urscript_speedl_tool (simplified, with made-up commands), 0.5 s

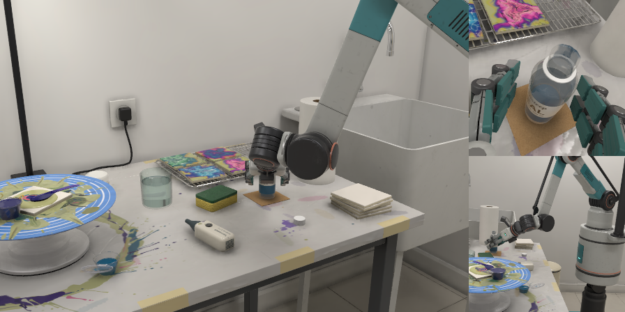R 88 472 1252, 6 57 82, 100 -1 -6, 72. Camera 534, 0 32 95, 100 0 0

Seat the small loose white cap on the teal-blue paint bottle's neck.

speedl(in_tool([-0.030, 0.033, -0.122, 0.58, -0.45, -0.85]), a=5)
rq_move(103)
